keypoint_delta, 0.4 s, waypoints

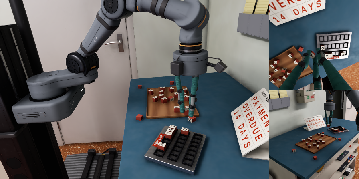R 152 333 565, -1 100 1, 14 1 -99, 26. Base. Camera 424, -4 39 92, 100 9 0

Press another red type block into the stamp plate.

R509510440517500473487500527 B500499500
